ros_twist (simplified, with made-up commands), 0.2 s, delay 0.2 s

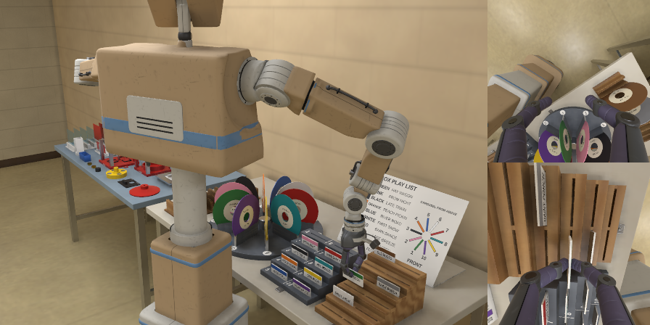R 235 -423 112, 5 -2 -100, -94 34 -5, 0, tips 0 -7 146, 0 8 146. L 266 416 311, -5 -3 -100, 82 58 -6, 52, tips 0 34 146, 0 -34 146. Base. Camera -1020 -877 880, 79 53 -31, 55 -83 -1

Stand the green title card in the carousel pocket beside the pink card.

right_twist: {linear: {x: 0.144, y: 0.163, z: 0.088}, angular: {x: 0.05, y: 0.09, z: 0.00}}
right_gripper: {position: 0.000}
right_thumb: {thumb_x: 0.000, thumb_y: 0.000, thumb_z: 0.000}
right_index: {index_x: 0.000, index_y: 0.000, index_z: 0.000}
left_twist: {linear: {x: 0.002, y: 0.001, z: -0.001}, angular: {x: 0.00, y: 0.00, z: 0.00}}
left_gripper: {position: 0.052}
left_thumb: {thumb_x: 0.000, thumb_y: 0.000, thumb_z: 0.000}
left_index: {index_x: 0.000, index_y: 0.000, index_z: 0.000}
cmd_vel: {linear: {x: 0.000, y: 0.000}, angular: {z: 0.00}}
